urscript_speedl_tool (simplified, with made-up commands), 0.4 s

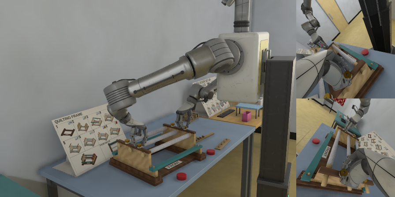R 205 558 1675, 0 100 0, -89 0 -46, 20, tips 15 32 134, 28 68 135, 5 68 135, -11 47 60. L -62 558 1407, 0 100 1, -88 1 -47, 22, tips 15 -29 134, 24 -69 136, 6 -66 135, -11 -47 60. Base. Camera 739, -1 22 98, 100 3 0

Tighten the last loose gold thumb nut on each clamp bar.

right: speedl(in_tool([0.000, -0.001, -0.001, 0.02, 0.00, -0.04]), a=5)
right: rq_move(179)
right: set_thumb([-0.004, -0.019, 0.000])
right: set_index([-0.001, 0.020, 0.001])
right: set_middle([0.000, 0.018, 0.000])
right: set_ring([0.000, -0.003, 0.007])
left: speedl(in_tool([0.001, 0.001, -0.001, 0.00, 0.00, -0.02]), a=5)
left: rq_move(178)
left: set_thumb([-0.004, 0.016, -0.001])
left: set_index([0.001, -0.016, 0.000])
left: set_middle([-0.001, -0.026, 0.001])
left: set_ring([0.002, 0.001, 0.008])
set_base([0.000, 0.000, 0.000])
